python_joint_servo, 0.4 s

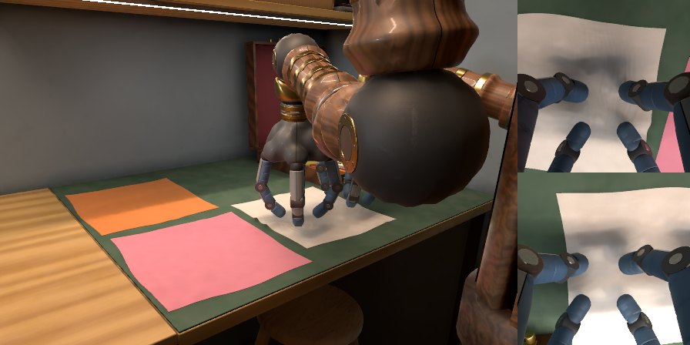R joints -21 -12 3 115 7 -102 -36, 425 -103 35, -1 11 -99, 57 82 9, 51, tips 0 -36 179, 35 0 179, 0 35 179, -35 0 179. L joints 4 -15 -26 117 -1 -98 -15, 400 44 34, 4 -11 -99, -82 57 -10, 51, tips 0 35 179, 35 0 178, 0 -35 178, -35 0 179. Torso joints 528. Base. Camera -223 471 324, 85 -46 -28, -47 -88 3
right.servo_j([-0.372, -0.206, 0.060, 2.015, 0.124, -1.776, -0.621])
right.gripper.move(0.051)
right.move_thumb(0.000, -0.036, 0.179)
right.move_index(0.035, 0.000, 0.179)
right.move_middle(0.000, 0.035, 0.179)
right.move_ring(-0.035, 0.000, 0.179)
left.servo_j([0.073, -0.266, -0.451, 2.035, -0.023, -1.716, -0.257])
left.gripper.move(0.051)
left.move_thumb(0.000, 0.035, 0.179)
left.move_index(0.035, 0.000, 0.178)
left.move_middle(0.000, -0.035, 0.178)
left.move_ring(-0.035, 0.000, 0.179)
torso.move(0.528)
base.move(0.000, 0.000, 0.000)

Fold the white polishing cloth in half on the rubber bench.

right.servo_j([-0.369, -0.092, 0.063, 1.898, 0.116, -1.842, -0.614])
right.gripper.move(0.059)
right.move_thumb(0.000, -0.039, 0.179)
right.move_index(0.039, 0.000, 0.179)
right.move_middle(0.000, 0.039, 0.179)
right.move_ring(-0.039, 0.000, 0.179)
left.servo_j([0.104, -0.157, -0.440, 1.942, 0.061, -1.792, -0.258])
left.gripper.move(0.060)
left.move_thumb(0.000, 0.040, 0.179)
left.move_index(0.040, 0.000, 0.178)
left.move_middle(0.000, -0.040, 0.178)
left.move_ring(-0.039, 0.000, 0.179)
